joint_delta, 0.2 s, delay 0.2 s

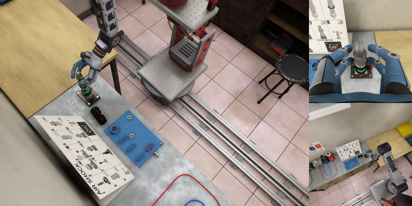R joints 0 59 122 0 -57 90, 736 -4 977, 84 0 -55, 0 -100 0, 35, tips 19 -26 147, 18 25 146, -18 26 147, -18 -26 147. Torso joints 627. Base. Camera 917 601 1907, -34 -27 -90, -70 71 6

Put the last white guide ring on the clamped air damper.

R500542478500480500501t500500500i500500500m500497498r500505499 B500500500
